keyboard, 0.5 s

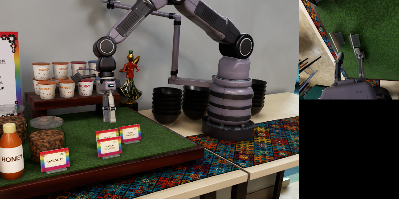R -103 300 958, 11 97 -21, -48 24 84, 33. Camera 1203, 1 25 97, 100 -4 0

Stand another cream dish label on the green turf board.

> a3 f23 w1 x6
